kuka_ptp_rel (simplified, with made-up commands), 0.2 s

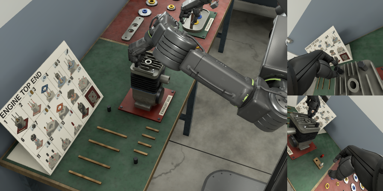R joints 128 82 -124 128 75 -58 36, 454 -289 1072, 0 0 -100, 97 26 0, 15, tips 13 20 104, 13 59 105, 5 36 62, -8 34 55, -18 33 50. L joints 114 3 -121 88 78 -75 112, 565 -16 1041, 3 2 -100, -90 -44 -3, 0, tips 7 -31 105, 20 -48 106, 6 -38 58, -8 -35 52, -18 -34 47. Torso joints 761. Base. Camera 150 930 1954, 26 -63 -73, -92 -38 1

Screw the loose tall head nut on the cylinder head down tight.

R: GRIP(14.3)
L: SET_thumb({thumb_x -7.9, thumb_y 12.1, thumb_z 2.9})
L: SET_index({index_x 5.4, index_y -11.9, index_z 4.0})
